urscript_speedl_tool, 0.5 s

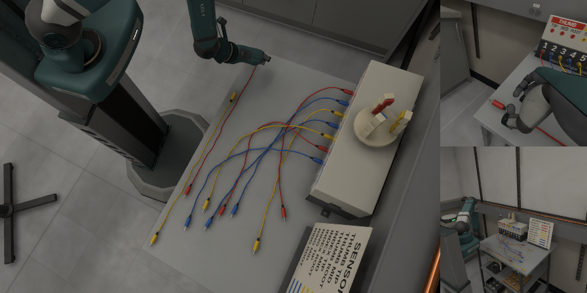R 4 900 616, 15 88 46, 94 2 -35, 9, tips 17 30 106, 17 65 108, 6 43 74. Base. Camera 945, -13 94 31, 99 13 0

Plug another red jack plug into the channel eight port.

speedl(in_tool([-0.015, -0.006, 0.046, 0.01, -0.02, -0.06]), a=5)
rq_move(230)
set_thumb([0.000, 0.000, 0.000])
set_index([0.000, 0.000, 0.000])
set_middle([0.000, 0.000, 0.000])
set_base([0.000, 0.000, 0.000])
